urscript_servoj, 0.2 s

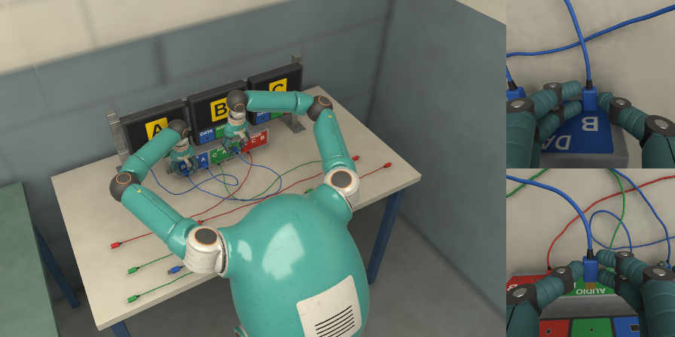R joints 121 53 -62 101 98 -102 -13, 498 -68 989, 11 1 -99, -1 100 1, 11, tips 0 -14 145, 12 13 146, -12 13 146. L joints 115 53 -77 86 92 -84 -36, 595 108 874, 12 -4 -99, 8 100 -3, 15, tips 0 15 145, 12 -17 146, -12 -16 147. Torso joints 371. Base. Camera -609 439 2087, 63 -33 -70, -48 -88 -2
servoj([2.1197, 0.9191, -1.0859, 1.7632, 1.7079, -1.7799, -0.2341]) # right
rq_move(234) # right
set_thumb([0.000, -0.014, 0.145]) # right
set_index([0.012, 0.013, 0.146]) # right
set_middle([-0.012, 0.013, 0.146]) # right
servoj([2.0148, 0.9292, -1.3369, 1.5092, 1.6002, -1.4698, -0.6209]) # left
rq_move(225) # left
set_thumb([0.000, 0.015, 0.145]) # left
set_index([0.012, -0.017, 0.146]) # left
set_middle([-0.012, -0.016, 0.147]) # left
set_torso([0.371])
set_base([0.000, 0.000, 0.0000])

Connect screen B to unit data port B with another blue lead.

rq_move(255) # right
set_thumb([0.000, -0.002, 0.140]) # right
set_index([0.012, 0.002, 0.142]) # right
set_middle([-0.012, 0.003, 0.142]) # right
servoj([2.0389, 0.9786, -1.3158, 1.6158, 1.6203, -1.5087, -0.4950]) # left
rq_move(182) # left
set_thumb([0.000, 0.029, 0.145]) # left
set_index([0.012, -0.028, 0.146]) # left
set_middle([-0.012, -0.028, 0.147]) # left
set_base([0.000, 0.000, 0.0001])
